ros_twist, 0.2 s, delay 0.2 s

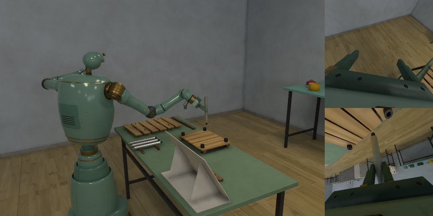R 557 -696 228, 34 -69 -64, 89 45 0, 21. L 533 407 363, 77 16 -61, 20 -98 -1, 110. Base. Camera -1320 -1416 828, 83 49 -28, 50 -87 -4

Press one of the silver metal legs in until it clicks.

right_twist: {linear: {x: 0.000, y: 0.000, z: 0.000}, angular: {x: 0.00, y: 0.00, z: 0.00}}
right_gripper: {position: 0.011}
left_twist: {linear: {x: 0.000, y: 0.000, z: 0.000}, angular: {x: 0.00, y: 0.00, z: 0.00}}
left_gripper: {position: 0.110}
cmd_vel: {linear: {x: -0.001, y: -0.020}, angular: {z: 0.12}}
